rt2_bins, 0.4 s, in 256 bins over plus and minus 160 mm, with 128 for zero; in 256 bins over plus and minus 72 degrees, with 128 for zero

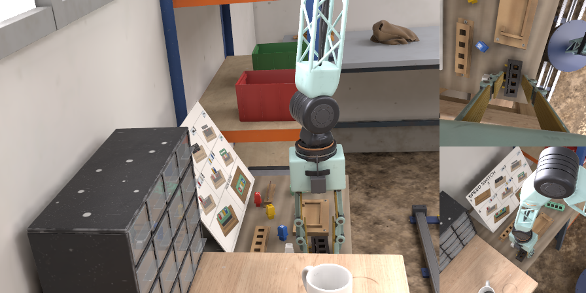R 553 264 34, -1 0 -100, -100 -8 1, 56. Camera 501 1430 804, 20 -90 -39, -98 -18 -10

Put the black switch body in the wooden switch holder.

0 128 128 128 128 128 128 214
